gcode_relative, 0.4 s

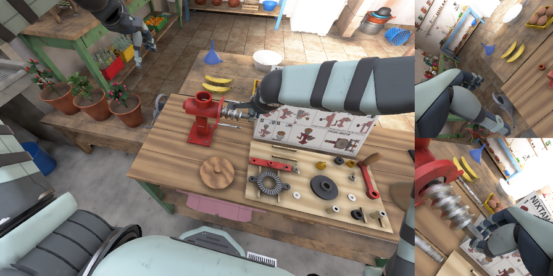R 549 -44 173, 0 0 -100, 100 -1 0, 13, tips 14 25 104, 19 51 106, 3 49 105, -10 45 102. L 556 307 345, 0 0 -100, -100 0 0, 81, tips 13 10 103, 18 -89 104, 3 -89 105, -11 -90 102. Base. Camera 125 18 606, 56 13 -82, 23 -97 0

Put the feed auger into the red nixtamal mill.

T1 G91 G1 X2.4 Y6.4 Z1.2 A0.0 B0.0 C0.0 S0.0
T1 M100 (thumb) -0.1 1.1 -0.3
T1 M100 (middle) -0.3 1.2 -0.2
T2 G91 G1 X0.1 Y-0.4 Z0.1
